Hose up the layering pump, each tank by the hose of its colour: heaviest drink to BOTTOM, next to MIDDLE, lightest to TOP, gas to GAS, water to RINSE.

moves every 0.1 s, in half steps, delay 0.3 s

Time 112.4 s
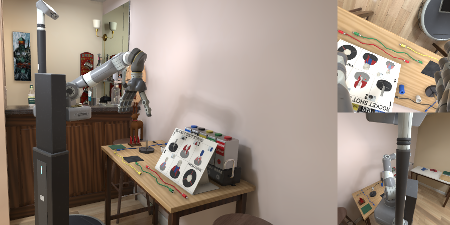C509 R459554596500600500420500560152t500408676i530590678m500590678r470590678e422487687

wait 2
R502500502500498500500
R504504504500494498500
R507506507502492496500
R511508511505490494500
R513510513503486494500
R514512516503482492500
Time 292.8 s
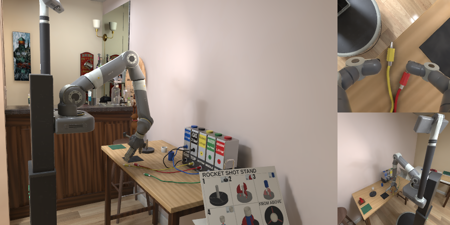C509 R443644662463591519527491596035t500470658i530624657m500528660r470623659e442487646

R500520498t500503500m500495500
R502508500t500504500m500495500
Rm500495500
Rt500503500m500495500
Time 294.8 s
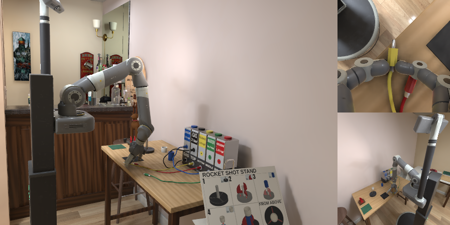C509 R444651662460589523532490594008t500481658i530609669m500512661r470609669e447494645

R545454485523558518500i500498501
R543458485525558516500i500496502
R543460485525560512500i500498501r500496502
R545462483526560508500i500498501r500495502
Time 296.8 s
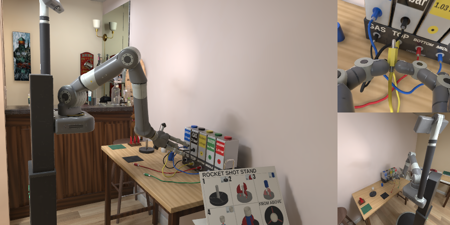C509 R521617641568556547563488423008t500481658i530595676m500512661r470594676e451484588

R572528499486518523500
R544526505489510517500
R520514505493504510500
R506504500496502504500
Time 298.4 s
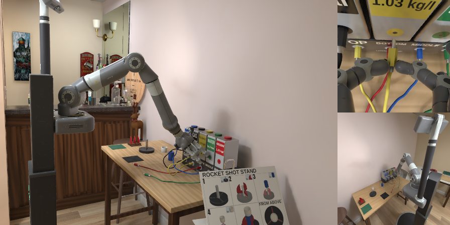C509 R548626638559578523547491412008t500481658i530593677m500512661r470593677e456491605

R504490500496506506500
R506486500495506508500t500510495m500482489r500501500
R510486503495506508500t500512493m500480486
R510490503500502498500t500513492m500477484
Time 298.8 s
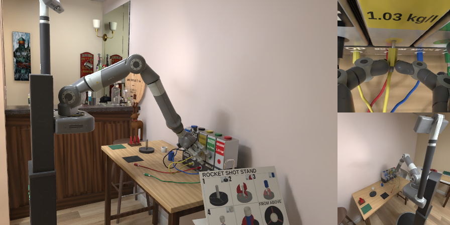C509 R551626639556580520545491411008t500481658i530594676m500512661r470594676e456491609

R510494501507500486500t500515491m500475482
R508498501512498477500t500517490m500472480
R508498501514498471500t500518489m500471478e508510476
R504500500514498471500e512518473
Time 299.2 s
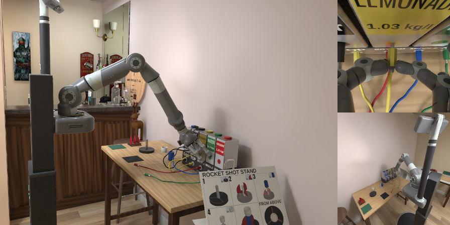C509 R551625639555581518543491410008t500481658i530594676m500512661r470595676e455490610

R504498498516498469500
R504498498516496471500e517532461
R504498500516496473500
R504498500514498473500
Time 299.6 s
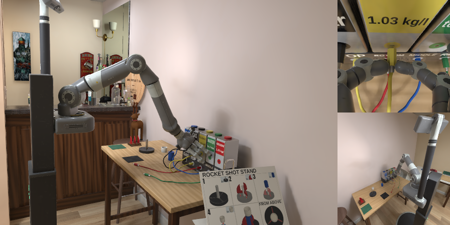C509 R552625640570567526542491410008t500481658i530594676m500512661r470594676e458494603

R504498502514498473500
R504496502511498481500
hold
hold
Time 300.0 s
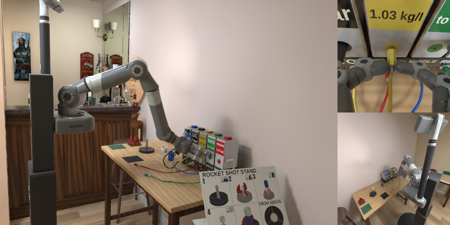C509 R552625639580549534543493410008t500481658i530594676m500512661r470594676e462502596

R508492503
R512490505
R516490507
R519492509
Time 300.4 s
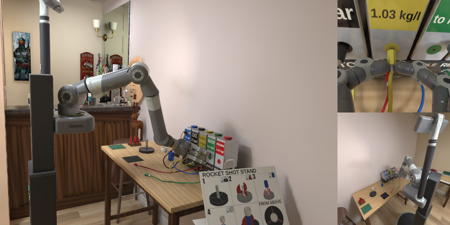C509 R552625639583543536543494410008t500481658i530594676m500512661r470594676e462504594

R519494511
R519494511
hold
hold
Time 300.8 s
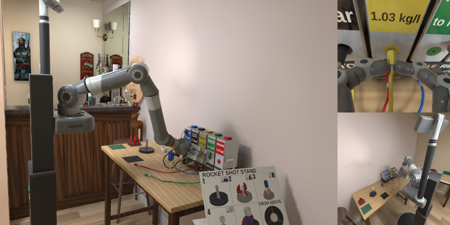C509 R553624640582543536543494410008t500481658i530594676m500512660r470594676e462504594

hold
R512494507
hold
hold
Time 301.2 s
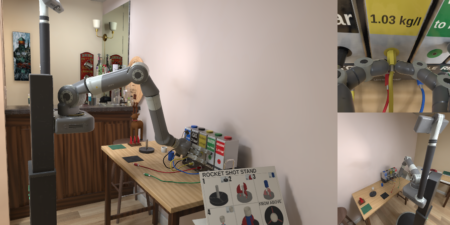C509 R554624640583543536543494410008t500481658i530594676m500512660r470594676e462504595

R504494504t500509495m500484491
R498494500t500500501m500499500
R496494500t500498500m500501500
R494492500t500497500m500503500
R482478497500496500500t500495500m500504500
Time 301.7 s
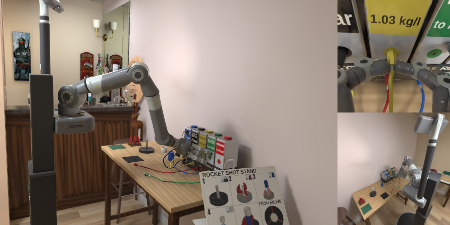C509 R553624640583543536543493410008t500480658i530594676m500512661r470594676e462504594

R464460494498490502500t500492500i500509496m500510500r500509496
R434450494494476504500t500486501i500519490m500517500r500519490
R410452496490464503500t500490500i500520489m500515499r500520489e456428473
R402466502486456505500t500494500i500517488r500516489
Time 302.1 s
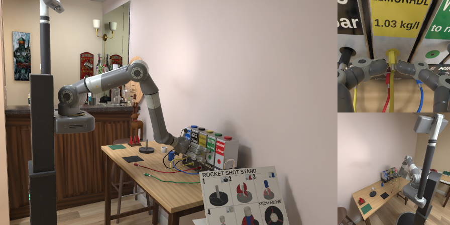C509 R549619640581543539546493411017t500476658i530596676m500516661r470596676e459498592

R401482510486450505500i500513490r500511492
R403494512486446503500i500509492m500501500r500509493
R403498512484446501500i500507495r500510491
R401504514484444501500r500505496e484474505
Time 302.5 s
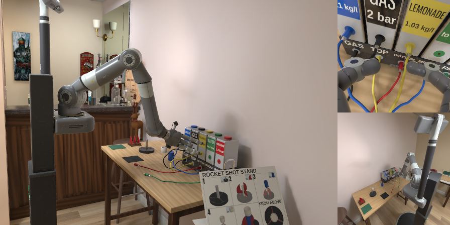C509 R528611640566550557571486431040t500467658i530618663m500531660r470615665e450484587

R399508517482440499500r500503497
R401512516482438497500
R405514510482438497500r500501499
R409516506482438497500
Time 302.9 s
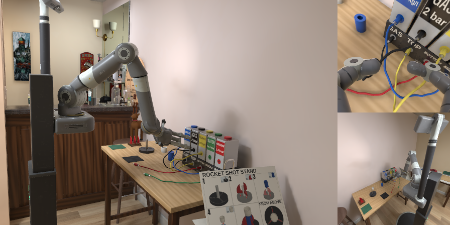C509 R509611643543557570590479462041t500467658i530624657m500531660r470624658e447480586

R414520502482438495500
R424526493480436497500
R439532482476436496500
R462544465472438498500
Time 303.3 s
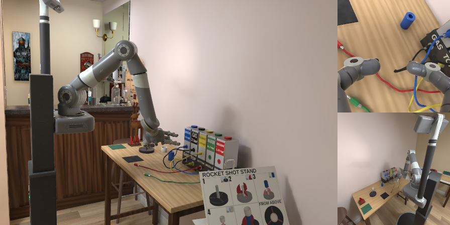C509 R485615645508567574595472514041t500467658i530624657m500531660r470625657e445476593

R483554451466442498500
R502566438462446498500
R514576433462452496500
R517574449470466496500
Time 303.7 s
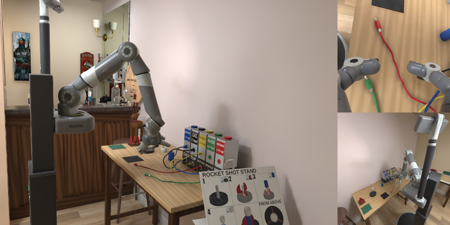C509 R476624637480580556577477560040t500467658i530624657m500531660r470625657e449479604

R510564467480480497500
R503538482490490497500
R500514494
hold
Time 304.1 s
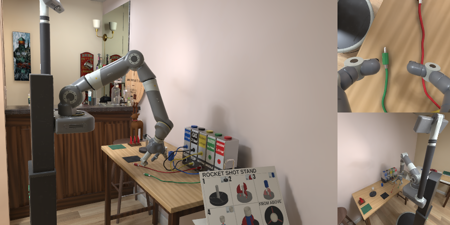C509 R478640626470590533558490581040t500467658i530624657m500531660r470625656e455490615

hold
R500500500498500500500r500498502
hold
R498516500t500506499m500495500
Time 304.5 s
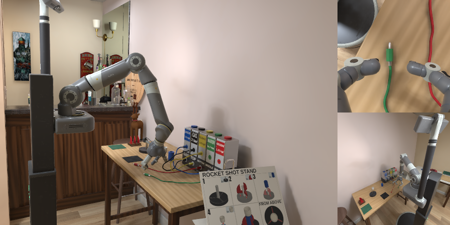C509 R479642625471591531556490582040t500467658i530624657m500531660r470626656e456491616

R496544500r500498501e518534495
R498560500m500495500e524548496
R498560500498498502500t500503500m500495500r500497503e524548498
R496548500t500502500m500495500e518540501
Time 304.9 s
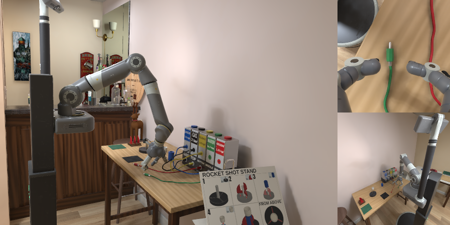C509 R478646625471591531556490582034t500470658i530624657m500528660r470628654e457494616

R494534498t500502500m500495500r500493507
R494520498t500503500m500495500
Rt500504500m500495500
Rt500504500m500495500
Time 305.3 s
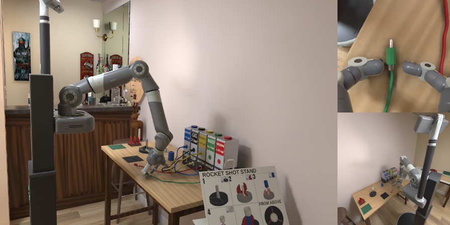C509 R479655625472591531556489582026t500473658i530624657m500522660r470636645e461502614

Rt500504500m500495500
R492506499496498506500t500504500m500495500
Rt500504500m500495500
Rt500504499m500495500
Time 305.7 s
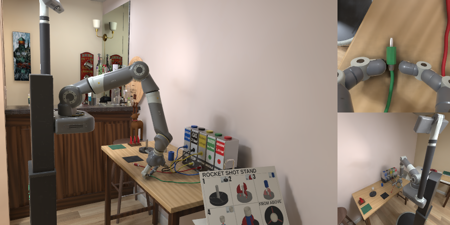C509 R479656625473591532556488582017t500477658i530624657m500517660r470635646e461502613

Rt500505499m500495500
Rt500500499m500499499
Rt500503498i500498502m500494497
Rt500504498i500496504
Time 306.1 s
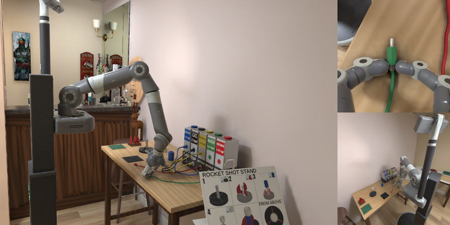C509 R479656625473591532556488582009t500480658i530624657m500512660r470635646e461502613

hold
Ri500497502m500493497
R491496489497500508500t500505498i500499501
R486476473501506512500t500505497i500499500m500492496
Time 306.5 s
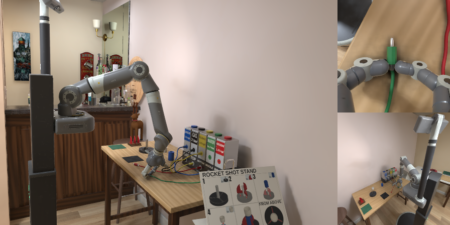C509 R479656625473591532556488582008t500480658i530621660m500512660r470635646e461502614

R497454456509520517500t500506497i500501499m500491495
R517440447517538519500
R539440448525554518500t500507496i500496503m500489494r500493507
R553448457527560512500t500508496r500493506
